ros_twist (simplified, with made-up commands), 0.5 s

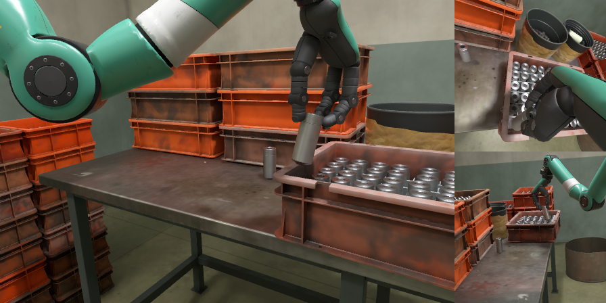R 695 -6 215, -28 -5 -96, 92 26 -28, 26, tips 22 31 154, 30 77 154, 6 78 154. Camera 447 -495 289, 20 95 -24, 98 -22 -4

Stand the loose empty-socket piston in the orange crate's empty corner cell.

twist: {linear: {x: -0.009, y: -0.002, z: -0.144}, angular: {x: -0.01, y: 0.00, z: 0.01}}
gripper: {position: 0.011}
thumb: {thumb_x: 0.000, thumb_y: 0.000, thumb_z: 0.000}
index: {index_x: 0.000, index_y: 0.000, index_z: 0.000}
middle: {middle_x: 0.000, middle_y: 0.000, middle_z: 0.000}
